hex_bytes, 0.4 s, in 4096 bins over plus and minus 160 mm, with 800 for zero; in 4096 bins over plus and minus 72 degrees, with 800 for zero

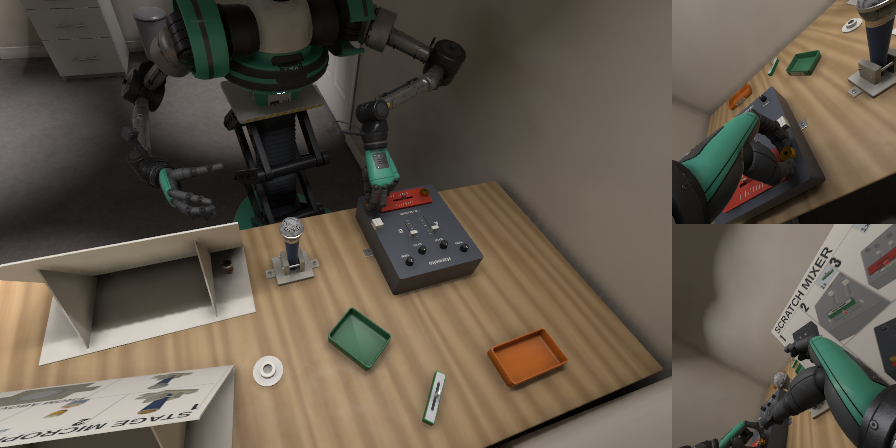R -222 531 551, 99 -16 2, 2 0 -100, 96, tips 15 -12 123, 21 106 124, 4 106 125, -13 107 122, -28 104 102. L 142 644 642, 0 100 -1, -32 1 95, 18, tips 15 -31 124, 24 -63 125, 6 -64 125, -10 -43 56, -22 -42 51. Base. Camera 744, 6 76 65, 100 -8 0

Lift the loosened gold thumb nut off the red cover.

8008008008008008000008008008008008008008008008008008008008008008008017FC84B800800800C247FA88D81D80B7AB80E8007A4815800800800800800800800800800
